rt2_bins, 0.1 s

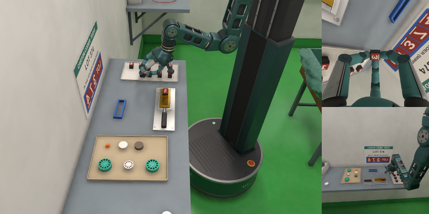R 464 -145 87, 68 -29 -68, 61 -29 74, 16, tips 0 -22 152, 18 10 152, -6 3 151. Base. Camera 886 803 857, -34 -63 -70, -88 48 0

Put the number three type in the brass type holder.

0 127 134 128 112 136 147 252 128 128 128 128 128 128 128 128 128 128 128 128
